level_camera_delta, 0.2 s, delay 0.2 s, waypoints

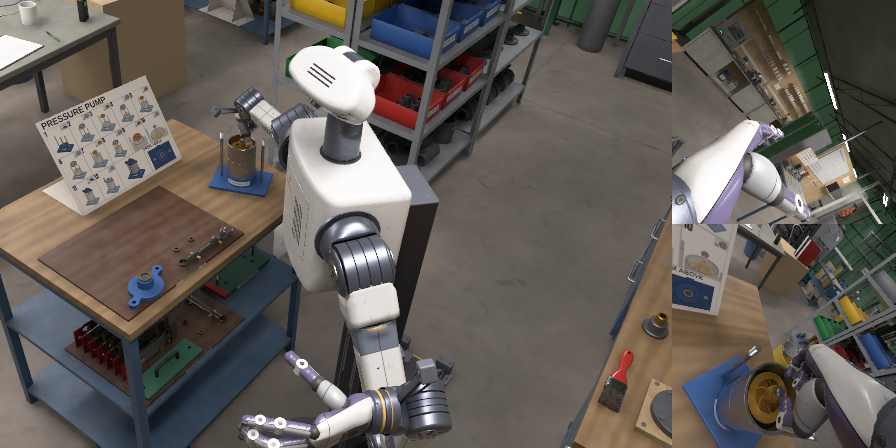R -171 1164 1800, 9 100 2, -25 0 97, 13, tips 9 27 107, 18 66 108, 7 44 74, -10 40 66, -21 39 60. L -6 731 529, -90 -16 40, 41 -2 91, 96, tips 15 12 123, 21 -106 124, 4 -106 125, -13 -107 122, -28 -104 102. Base. Camera 1324, 7 63 77, 99 -11 0

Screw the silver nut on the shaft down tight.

R494499486501501501498t514501498i499500500m499500499r500500500l500500500 L495501500500500499500 B500500501
